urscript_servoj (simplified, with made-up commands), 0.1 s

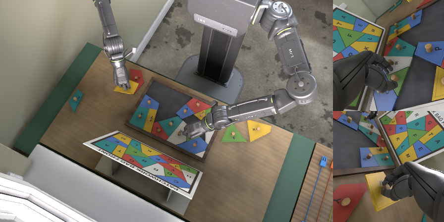R joints 91 75 -111 117 74 -36 9, 464 -264 83, -1 -1 -100, 79 62 -1, 7, tips 12 29 104, 20 47 105, 5 50 106, -8 31 53, -18 33 46. L joints 93 41 -120 100 81 -25 11, 526 95 56, 0 -2 -100, -59 81 -2, 26, tips 13 -20 105, 20 -59 106, 5 -59 106, -8 -32 54, -18 -33 47. Torso joints 668. Base. Camera 933 196 1280, -33 -18 -92, -45 89 -1
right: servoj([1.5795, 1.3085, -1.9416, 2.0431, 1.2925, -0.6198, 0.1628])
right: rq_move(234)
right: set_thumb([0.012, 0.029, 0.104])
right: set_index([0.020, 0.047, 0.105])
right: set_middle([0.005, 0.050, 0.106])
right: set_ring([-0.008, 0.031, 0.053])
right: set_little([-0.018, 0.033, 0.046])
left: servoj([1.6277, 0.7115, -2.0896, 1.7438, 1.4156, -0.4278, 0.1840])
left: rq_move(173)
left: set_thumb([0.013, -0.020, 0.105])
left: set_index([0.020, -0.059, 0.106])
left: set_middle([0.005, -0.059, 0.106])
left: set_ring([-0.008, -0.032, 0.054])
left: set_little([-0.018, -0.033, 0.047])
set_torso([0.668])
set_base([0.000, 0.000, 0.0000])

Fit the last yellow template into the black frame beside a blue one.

right: servoj([1.5612, 1.2196, -1.9109, 1.9694, 1.8163, -0.6861, -0.6469])
right: rq_move(255)
right: set_thumb([0.013, 0.035, 0.102])
right: set_index([0.019, 0.043, 0.104])
right: set_middle([0.005, 0.046, 0.104])
right: set_little([-0.017, 0.034, 0.046])
left: servoj([1.6954, 0.8171, -2.1026, 1.8763, 1.2855, -0.4971, 0.3584])
left: rq_move(170)
left: set_thumb([0.013, -0.019, 0.105])
left: set_ring([-0.009, -0.034, 0.056])
